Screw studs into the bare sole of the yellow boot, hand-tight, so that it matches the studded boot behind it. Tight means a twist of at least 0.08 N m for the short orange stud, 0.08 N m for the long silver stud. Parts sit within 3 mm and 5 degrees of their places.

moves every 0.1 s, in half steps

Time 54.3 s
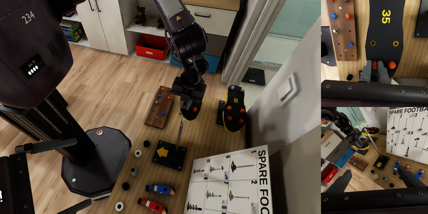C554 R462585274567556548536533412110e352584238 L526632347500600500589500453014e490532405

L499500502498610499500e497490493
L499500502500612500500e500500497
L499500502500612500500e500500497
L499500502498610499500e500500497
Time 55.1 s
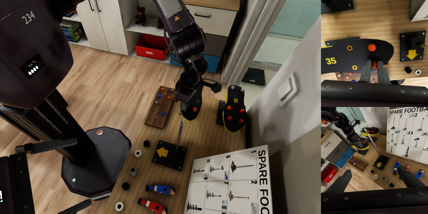C554 R463585274567556548536533412110e352584238 L526632347500600500441500420014e489530405

L499500502500612500500e503510500
L499500502500610500500
L499500502500612500500e500500497
L498500503500612500500e503508500
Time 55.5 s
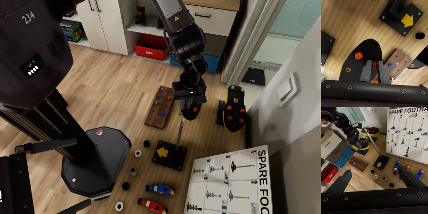C554 R462585274567556548536533412110e352584238 L526632347500600500400500493014e489530405

L498500503500612500500e501502498
L498500503500612500500e501502496
L499500502500612500500
L499500502500610500500
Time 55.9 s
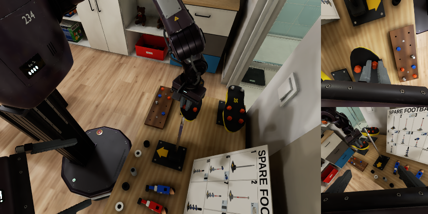C554 R462585274567556548536533412110e352584238 L526632347500600500429500571014e489529404

L499500502500604500510
L499500502500564500500
L499498502500520500500
hold
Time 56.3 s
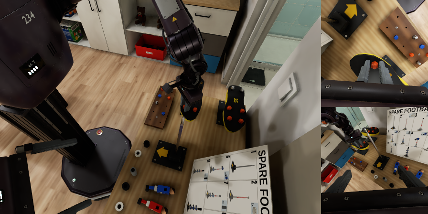C554 R463585274567556548536533412110e352584238 L526632347500600500462500593024e488526402

hold
hold
L498498503
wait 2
L499500502500452500500
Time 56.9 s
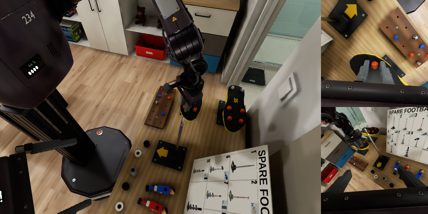C554 R463585274567556548536533412110e352584238 L526632347500600500457500590024e488525402

L498498503500404500500
L499498504500388500500
L499500504498388499500
L499500502498388499500
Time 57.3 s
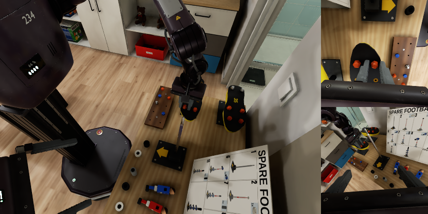C554 R463585274567556548536533412110e352584238 L526632348500600500404500527024e490532406

L497498500500388500500
L498498503500388500500
L498500503500386500500
L499500502500386500500
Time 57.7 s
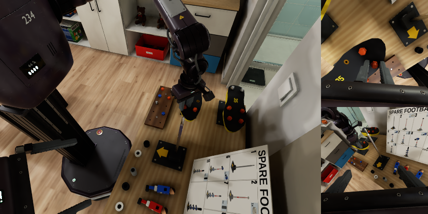C554 R463585274567556548536533412110e352584238 L526632347500600500418500443024e491538408

L499500502500388500500e501506498
L498498503500388500500e499494494
L496498502500388500500e500498497
L497498500498388499500e500500500
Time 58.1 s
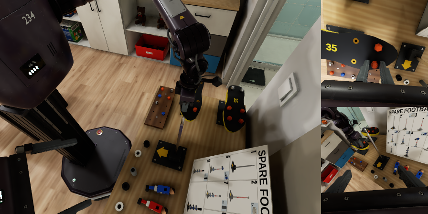C554 R462585274567556548536533412110e352584238 L526632347500600500490500400024e491539409

L499498502498388499500e501504498
L499500504500386500500e500498493
L498500503500386500500
L499498502500388500500e501502496
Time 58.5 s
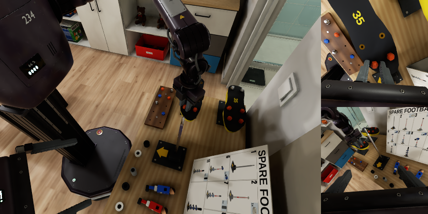C554 R463585274567556548536533412110e352584238 L526632347500600500570500429024e491539409

L498500503499388502500e500498493
L499498502500386500500e500500493
L499498502500386500500e500498497
L499498502500388500500e501502496
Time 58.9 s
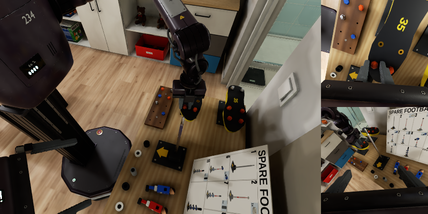C554 R463585274567556548536533412110e352584238 L526632347500600500600500508024e491539409

L498498503500388500500e501502496
L498500503500388500500e501506498
L499498502498394499485e500498497
L498498503500434500500
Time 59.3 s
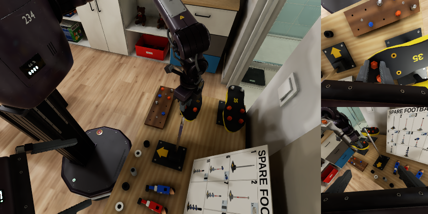C554 R463585274567556548536533412110e352584238 L526632348501600500564500577024e491539409

hold
L499500502
hold
L499500502498500499500
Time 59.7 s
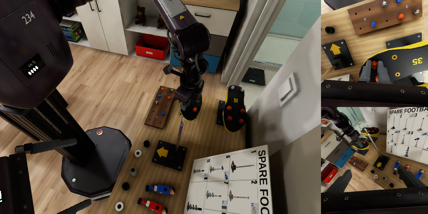C554 R462585274567556548536533412110e352584238 L526632347500600500561500579015e491539408

L499500502498508499500
L499500502500548500494
L499500502500592500500e496478488
L499500502500610500500
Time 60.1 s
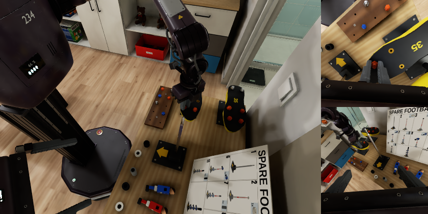C554 R462585274567556548536532412110e352584238 L526632347500600500591500542014e491536408

L499500502500612500500
L499500502500612500500e493472483
L499500502500612500500e494478488
L499500502500612500500e497492493
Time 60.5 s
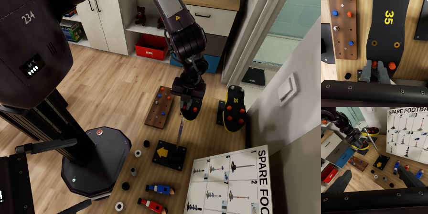C554 R463585274567556548536533412110e352584238 L526632347500600500591500458014e489531405

L499500502500612500500e500500497
L499500502498612499500e500500497
L499500502498612499500e500498497
L499500502500612500500e501504498
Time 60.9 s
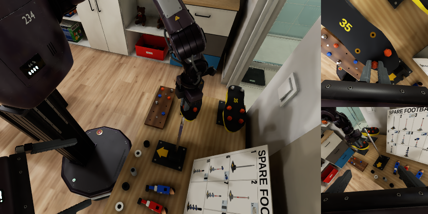C554 R463585274567556548536532412110e352584238 L526632347500600500527500404014e489530405

L499500502500612500500e502506501
L498500503498612499500e501502498
L498500503498614499500e501502498
L498500503500614500500e501504498
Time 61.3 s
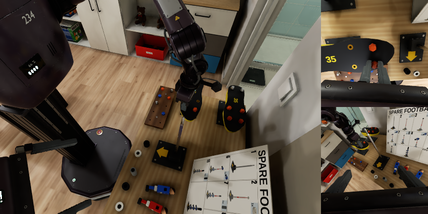C554 R463585274567556548536533412110e352584238 L526632347500600500444500417014e489530405

L498500503500612500500
L499500502500612500500e500500497
L499500502500614500500e503508500
L498500503500612500500e501504498
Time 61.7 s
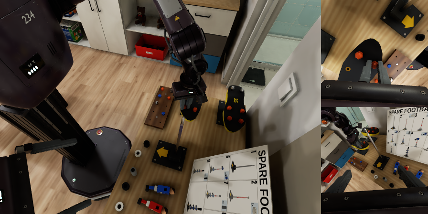C554 R463585274567556548536532412110e352583238 L526632347500600500401500489014e489530405

L498500503500612500500e501502496
L498500503500614500500e501504498
L499500502500612500500
L499500502500612500500
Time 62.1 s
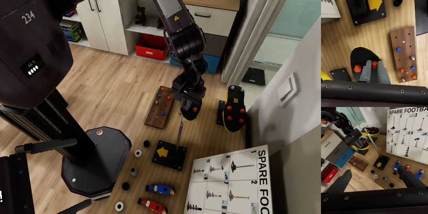C554 R462585274567556548536532412110e352584238 L526632347500600500428500569014e489529405

L499500502500606500510
L499500502500564500500
L499500502500522500500
hold
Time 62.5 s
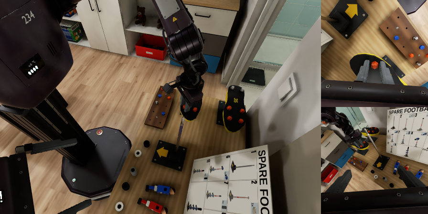C554 R463585274567556548536533412110e352584238 L526632347500600500461500592024e488526402

hold
L498498503
hold
hold
L500498503500450500500
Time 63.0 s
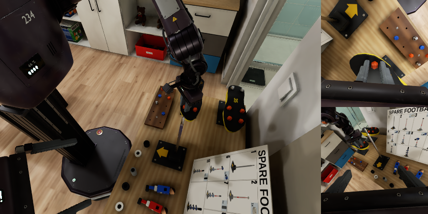C554 R463585274567556548536533412110e352584238 L526632347500600500460500592024e488526402

L500498503500402500500
L498498503500388500500
L498498503500388500500
L498500503498388499500
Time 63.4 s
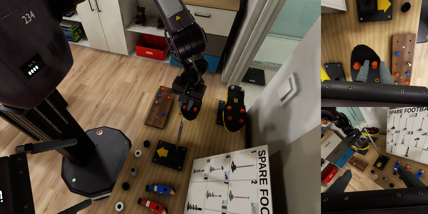C554 R463585274567556548536533412110e352584238 L526632348500600500406500535024e490532406

L499500502500388500500
L498498503500388500500
L498498503500388500500
L498500503500386500500e503518502
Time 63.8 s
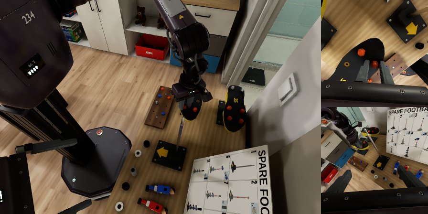C554 R463585274567556548536533412110e352584238 L526632348500600500413500451024e491538409

L499500502500386500500e502508494
L497498500500388500500e500498497
L497498500500388500500e500502500
L499498502500386500500e500498497
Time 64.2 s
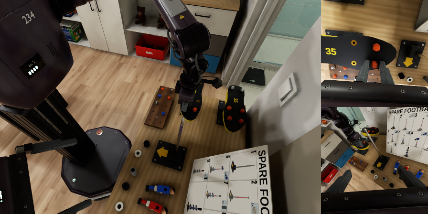C554 R463585274567556548536533412110e352584238 L526632347500600500481500402024e491539409

L499500504500386500500
L499498502500388500500e501504496
L498500503500388500500e500498497
L499498502500388500500e500498493
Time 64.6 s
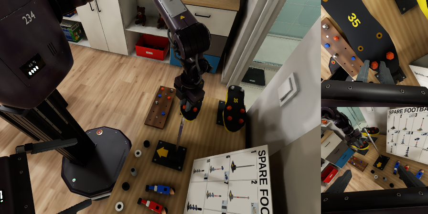C554 R463585274567556548536533412110e352584238 L526632348500600500563500423024e491539409

L499498502500386500500e501502496
L499498502500388500500e501502496
L498500503500388500500e500498493
L498500503500386500500
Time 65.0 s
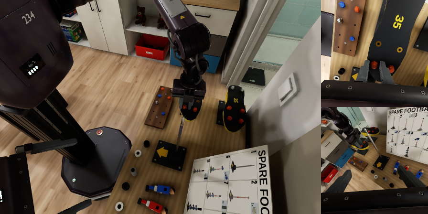C554 R463585274567556548536533412110e352584238 L527632348500600500600500499024e491539408

L496498502500386500500e501506498
L498498503500386500500e500498497
L499498502498396499485e499492494
L499500502500436500500
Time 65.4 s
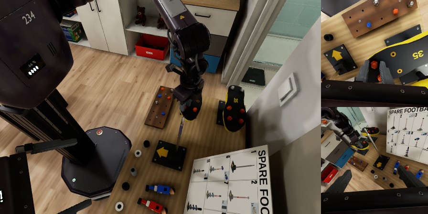C554 R463585274567556548536533412110e352584238 L526632348500600500567500575024e491539409

hold
L498500503
L498498503498500499500
hold
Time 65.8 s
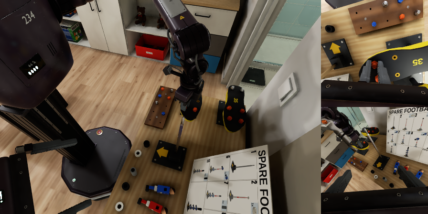C554 R463585274567556548536533412110e352584238 L526632347500600500559500580015e491539409

L498498503500508500494
L498498503500548500500
L498498503500592500500
L498498503500610500500e494470484
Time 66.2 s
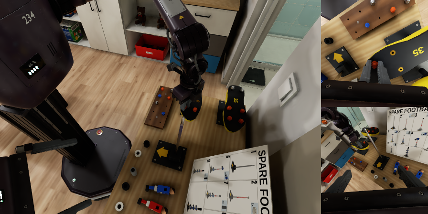C554 R463585274567556548536533412110e352584238 L526632347500600500584500554014e491537408

L498498503500612500500
L498498503501612498500
L499498504501612498500
L499498504500612500500e496488488
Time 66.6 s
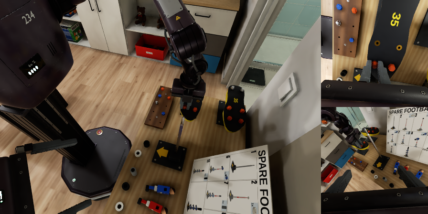C554 R463585274567556548536533412110e352584238 L526632347500600500596500470014e489531406

L499498504501612498500e500500493
L499498504501612498500e501502496
L499498504500612500500e500500493
L500498503500614500500e501502496
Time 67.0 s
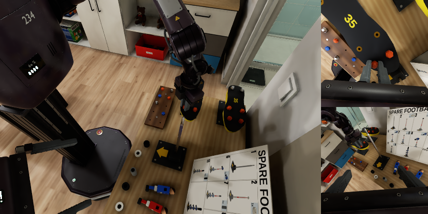C554 R463585274567556548536533412110e352584238 L526632347500600500539500408014e489530405

L500498503501612498500e501502496
L500498503498612499500e501500496
L500498503498614499500e501502498
L500498503500614497500e501504498
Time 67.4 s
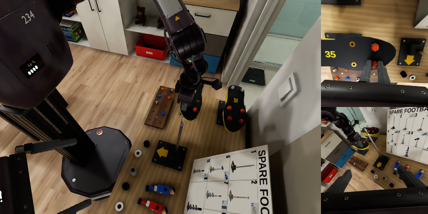C554 R462585274567556548536532412110e352583238 L526632347500600500454500411014e489530405

L500498503500612500500e500500497
L499498502500612500500e501502496
L499498502501612498500e501504498
L499498502500614500500e501502496
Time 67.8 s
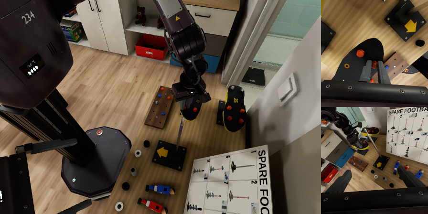C554 R463585274567556548536533412110e352583238 L526632348500600500403500477014e489531405

L499498502500614500500e500500497
L499498502498614499500e500498497
L499498502500612500500e499498494
L499498502500612500500
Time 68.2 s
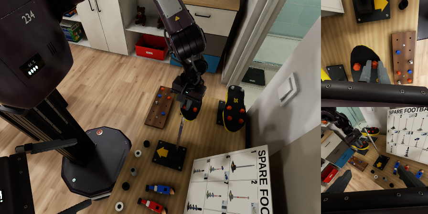C554 R463585274567556548536533412110e352584238 L526632348500600500420500560014e489530405

L499498502500606500510
L498498503500566500500
hold
hold
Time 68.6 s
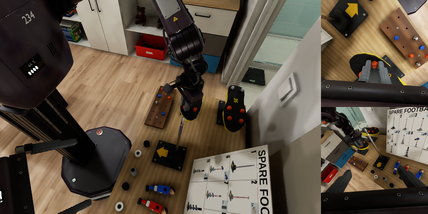C554 R463585274567556548536533412110e352584238 L526632347500600500460500591024e488527403

hold
hold
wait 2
L499498502500454500500
L499498502500408500500
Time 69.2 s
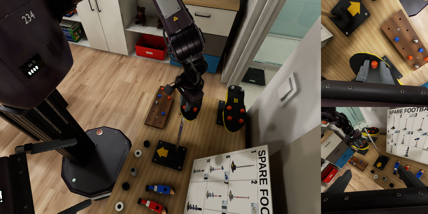C554 R463585274567556548536533412110e352584238 L526632347500600500446500584024e488528404

L499500502500394500500
L498500503498392499500
L498500503498390499500
L498498503500392500500
